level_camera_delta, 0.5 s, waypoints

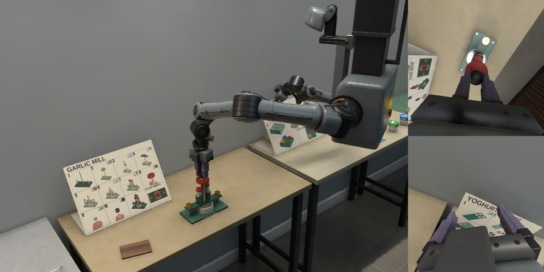R 343 779 2094, -41 58 70, 45 -54 71, 94. L -44 904 1532, 0 100 0, 77 0 -64, 26. Base. Camera 1919, -2 43 90, 100 4 0

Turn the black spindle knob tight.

R500500500499500500500 L500500500500501500543 B500501500
